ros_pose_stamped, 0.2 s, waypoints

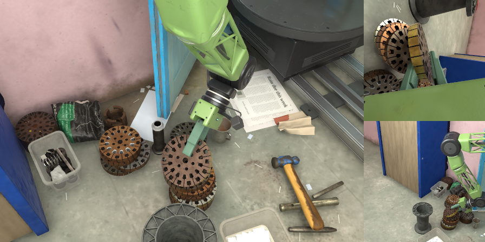R 699 -72 141, 79 -9 -61, 60 -6 79, 25. Camera 1135 138 880, -56 -29 -78, -47 88 0
pose: {position: {x: 0.6989, y: -0.0723, z: 0.1407}, orientation: {x: 0.667, y: 0.599, z: 0.294, w: 0.332}}
gripper: {position: 0.0251}

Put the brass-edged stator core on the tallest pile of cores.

pose: {position: {x: 0.6623, y: -0.0685, z: 0.1260}, orientation: {x: 0.669, y: 0.599, z: 0.291, w: 0.329}}
gripper: {position: 0.0361}
